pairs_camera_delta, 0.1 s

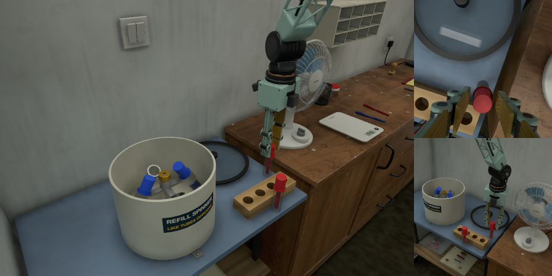R 219 29 973, 0 85 52, 66 -39 64, 49. Camera 658, 0 -85 -52

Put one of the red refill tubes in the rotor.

position x=+0 y=+0 z=+0 rotation rx=+0.1 ry=+0.0 rz=+0.0 grip=-40
